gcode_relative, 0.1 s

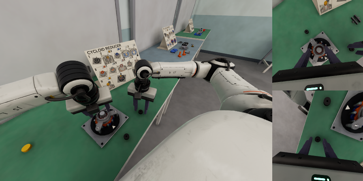R 373 -256 31, 0 0 -100, 86 52 0, 48. L 439 -60 105, 34 -7 -94, -20 -98 0, 65. Base. Camera 137 -50 464, 60 -44 -67, -59 -81 0

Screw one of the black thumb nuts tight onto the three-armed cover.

T1 G91 G1 X-0.2 Y0.5 Z-4.4
T2 G91 G1 X4.1 Y15.4 Z6.7 A0.0 B0.0 C0.0 S62.1
